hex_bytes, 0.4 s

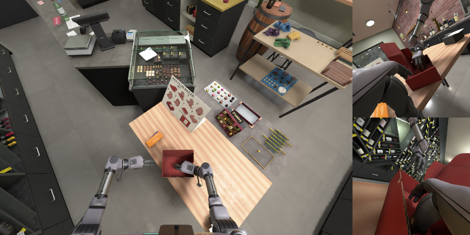R 30 983 14, -42 90 13, -86 -44 26, 48, tips 17 20 119, 24 82 125, 5 83 125, -11 40 66, -27 38 59. L -213 905 30, 39 92 0, -90 38 -22, 96, tips 15 12 123, 26 -105 124, 5 -107 126, -11 -40 66, -27 -37 59. Base. Head 0 66. Camera 1886, 0 91 41, 100 0 0

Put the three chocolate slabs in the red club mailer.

7FE85C74D7E781082B49B8008008008008008008008008008008008008008008007598358076FB814A1C1F780278380D7F486F80B8008887FE800800800800800800800800800800800
